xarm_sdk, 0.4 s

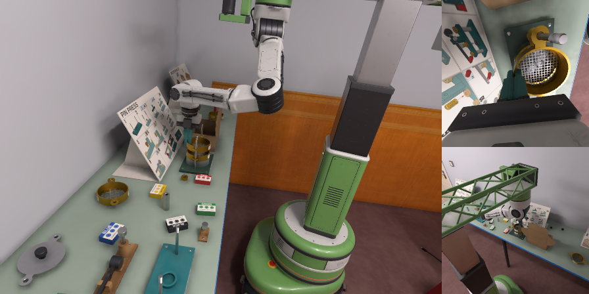R 551 233 105, 0 0 -100, -97 -26 0, 4. Base. Camera 109 1141 586, 27 -85 -44, -93 -35 10
arm.set_servo_cartesian([551.2, 233.0, 105.1, -179.9, 0.2, -75.0])
arm.set_gripper_position(39)
base.move(0.0, 0.0, 0.0)

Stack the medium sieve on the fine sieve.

arm.set_servo_cartesian([550.3, 232.6, 88.5, -179.9, 0.2, -75.0])
arm.set_gripper_position(3)
